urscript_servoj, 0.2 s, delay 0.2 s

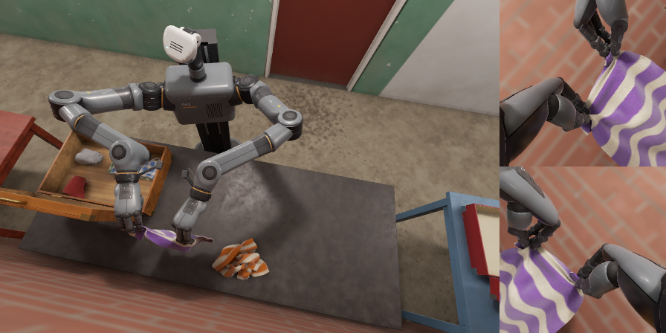R joints 111 86 -91 120 48 -58 69, 648 -197 1266, 56 -14 -82, 83 12 55, 0, tips 18 41 123, 24 55 126, 6 53 125, -13 48 121. L joints 100 50 -78 98 46 -44 58, 688 -65 1227, 55 -15 -82, -66 52 -54, 0, tips 15 -39 124, 24 -52 125, 6 -55 126, -13 -47 121. Torso joints 619. Base. Camera 797 108 1999, -39 7 -92, 12 99 3
servoj([1.9402, 1.5028, -1.5905, 2.0996, 0.8300, -1.0042, 1.1995]) # right
rq_move(255) # right
set_thumb([0.018, 0.041, 0.123]) # right
set_index([0.024, 0.055, 0.126]) # right
set_middle([0.006, 0.053, 0.125]) # right
set_ring([-0.013, 0.048, 0.121]) # right
servoj([1.7416, 0.8790, -1.3635, 1.7168, 0.7965, -0.7755, 1.0163]) # left
rq_move(255) # left
set_thumb([0.015, -0.039, 0.124]) # left
set_index([0.024, -0.052, 0.125]) # left
set_middle([0.006, -0.055, 0.126]) # left
set_ring([-0.013, -0.047, 0.121]) # left
set_torso([0.619])
set_base([0.000, 0.000, 0.0000])

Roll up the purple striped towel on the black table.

servoj([1.9395, 1.4933, -1.5896, 2.0872, 0.8296, -1.0066, 1.1954]) # right
set_thumb([0.023, 0.078, 0.101]) # right
set_index([0.022, 0.024, 0.110]) # right
set_middle([0.006, 0.040, 0.118]) # right
set_ring([-0.012, 0.048, 0.121]) # right
servoj([1.7398, 0.8777, -1.3644, 1.7020, 0.7996, -0.7716, 1.0093]) # left
set_thumb([0.023, -0.081, 0.100]) # left
set_index([0.022, -0.025, 0.111]) # left
set_middle([0.006, -0.039, 0.118]) # left
set_ring([-0.013, -0.048, 0.121]) # left
set_base([-0.002, 0.000, -0.0011])
